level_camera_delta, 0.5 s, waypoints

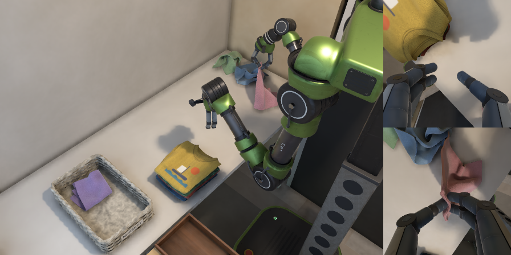R 343 1036 1428, -1 100 1, 96 1 -29, 0, tips 0 -7 142, 12 8 144, -12 8 144. L 82 1038 1049, 0 100 1, -12 -1 99, 34, tips 0 26 145, 12 -25 147, -12 -25 146. Base. Camera 2050, 1 72 70, 100 -1 0

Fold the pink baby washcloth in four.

R494408463501492508500t500522487i500481491m500481491 L500500500500500500501t500500500i500500500m500500500 B500500500
